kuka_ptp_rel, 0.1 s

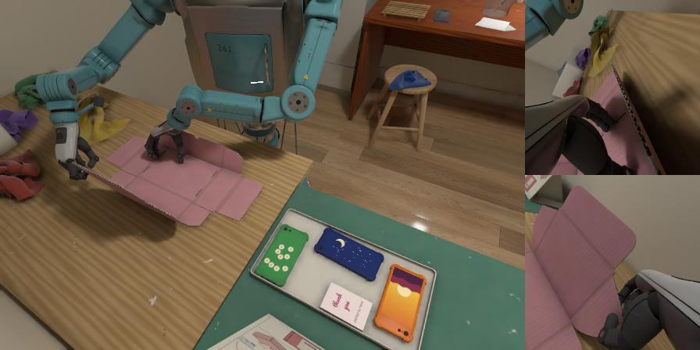R joints 40 46 -22 100 51 -74 22, 559 -312 92, -3 16 -99, 100 8 -2, 1, tips 17 36 102, 19 61 103, 6 43 67. L joints 55 -3 -74 87 39 -61 -19, 405 -182 17, 30 -3 -95, 6 100 -1, 70, tips 12 -4 124, 20 -91 125, 4 -87 125. Torso joints 271. Base. Camera 979 289 664, -63 -19 -75, -22 97 -6

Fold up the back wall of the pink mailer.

R: GRIP(0.0)
R: SET_thumb({thumb_x -0.5, thumb_y 1.6, thumb_z -0.4})
R: SET_middle({middle_x 0.0, middle_y 0.0, middle_z -1.0})
L: GRIP(54.6)
L: SET_index({index_x -0.1, index_y -1.1, index_z 0.5})
